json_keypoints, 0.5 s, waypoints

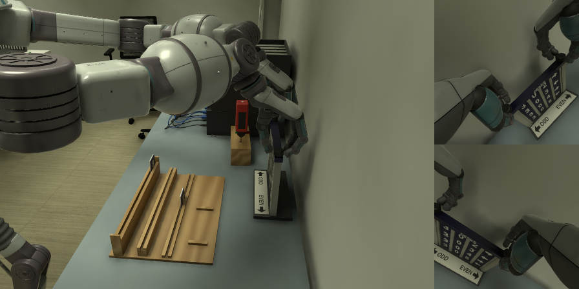R 901 69 1010, 0 -2 -100, 100 1 0, 28, tips 22 33 153, 30 82 154, 6 82 155. L 902 284 1008, -1 0 -100, -97 25 1, 28, tips 21 -34 153, 30 -82 155, 6 -82 154. Base. Camera 808 -720 1433, -7 88 -47, 100 8 0
{"right": {"points": [900.5, 71.3, 1129.6, 876.4, 68.8, 1009.6, 924.6, 69.1, 1009.7], "thumb": [21.6, 33.3, 153.2], "index": [29.6, 81.9, 154.5], "middle": [5.9, 82.0, 154.5]}, "left": {"points": [903.0, 283.4, 1128.4, 879.4, 289.9, 1008.6, 925.4, 277.8, 1008.3], "thumb": [21.4, -33.9, 152.9], "index": [29.8, -81.7, 154.7], "middle": [6.0, -81.9, 154.2]}, "base": [0.0, 0.0, 0.000]}

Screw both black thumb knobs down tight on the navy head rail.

{"right": {"points": [899.0, 67.0, 1130.2, 880.4, 50.9, 1010.3, 917.0, 82.8, 1010.2], "thumb": [21.6, 33.4, 153.2], "index": [29.5, 81.9, 154.5], "middle": [5.9, 81.9, 154.6]}, "left": {"points": [904.1, 281.7, 1130.7, 883.0, 272.2, 1010.5, 925.7, 293.2, 1010.8], "thumb": [21.0, -34.2, 152.9], "index": [29.8, -81.6, 154.7], "middle": [6.0, -82.0, 154.2]}, "base": [0.2, 0.0, 0.000]}
